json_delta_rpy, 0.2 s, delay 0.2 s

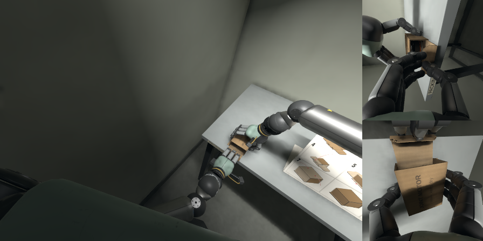R 586 -170 36, 14 28 -95, 40 86 32, 85, tips 0 -54 144, 23 49 146, 0 49 146, -23 49 146. L 497 -126 32, 85 -40 -34, -31 14 -94, 0, tips 0 7 144, 23 -1 142, 0 -8 146, -23 0 141. Base. Camera 126 20 687, 60 18 -78, 28 -96 0

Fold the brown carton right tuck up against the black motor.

{"right": {"grip": 0.56}, "left": {"position": {"x": -0.3, "y": -0.7, "z": 0.5}, "thumb": {"thumb_x": 0.0, "thumb_y": 1.0, "thumb_z": 0.7}, "middle": {"middle_x": 0.0, "middle_y": 1.1, "middle_z": -0.4}}}
